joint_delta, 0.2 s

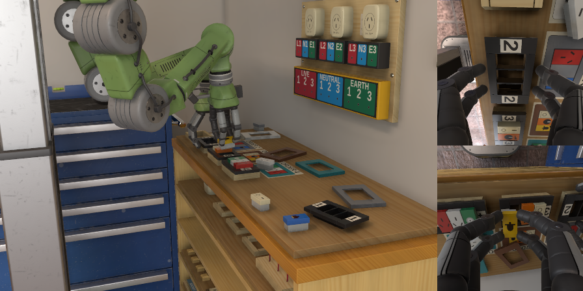R joints -38 -7 16 109 127 141 75, 368 36 89, 11 12 -99, 0 99 12, 17, tips 18 -17 146, 18 17 146, -18 17 146, -18 -17 146. L joints 0 -24 32 99 128 138 -53, 375 200 40, 0 0 -100, 100 -1 0, 72, tips 18 45 147, 18 -44 147, -18 -44 147, -18 44 147. Torso joints 824. Base. Camera -22 -1155 391, 29 92 -25, 95 -30 -2

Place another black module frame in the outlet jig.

R485516486491522471532485t500509497i501487495m501488496r501512495 L500499500501500500500501t500500500i500499500m500500500r500501500 B500500500
